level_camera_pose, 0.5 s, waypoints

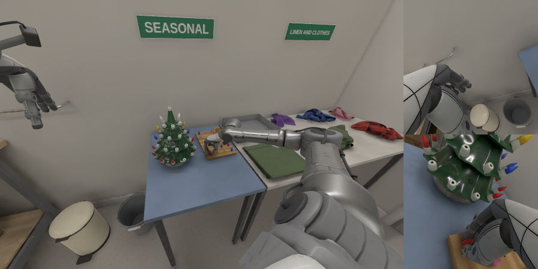R 56 551 636, 0 100 0, -88 0 47, 5, tips 17 41 134, 26 64 135, 7 60 134, -11 43 67. L -407 147 322, 0 100 0, 61 0 -80, 104, tips 9 10 133, 25 -112 135, 6 -113 135, -11 -113 131. Base. Head -37 33. Camera 590, 0 55 84, 100 0 0
R514638409500600500412500547005t500500500i500500500m500500500r500500500 L398537330500600500561500420104t500500500i500500500m500500500r500500500 B500500500 E500500

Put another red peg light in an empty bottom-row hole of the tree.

R513623406498600502408497539000t500509497i499494498m500497499r500501494
